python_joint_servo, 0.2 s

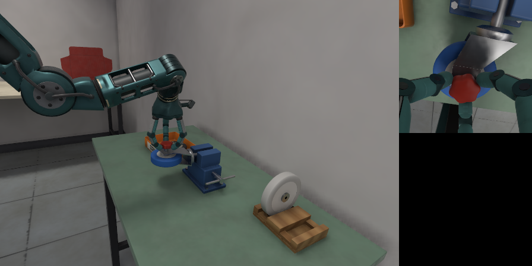R joints -6 29 78 38 -92 114, 544 119 147, -1 0 -100, -20 -98 1, 34, tips 0 -27 152, 21 12 151, -21 12 152. Torso joints 826. Base. Camera 367 -528 446, 38 85 -36, 92 -38 6
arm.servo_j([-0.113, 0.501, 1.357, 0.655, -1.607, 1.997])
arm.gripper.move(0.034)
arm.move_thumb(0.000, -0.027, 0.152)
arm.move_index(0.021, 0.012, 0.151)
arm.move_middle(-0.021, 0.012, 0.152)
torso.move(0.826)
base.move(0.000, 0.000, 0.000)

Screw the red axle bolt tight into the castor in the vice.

arm.servo_j([-0.157, 0.411, 1.515, 0.439, -1.389, 2.466])
arm.gripper.move(0.018)
arm.move_thumb(0.000, -0.013, 0.147)
arm.move_index(0.006, 0.003, 0.144)
arm.move_middle(-0.005, 0.003, 0.144)
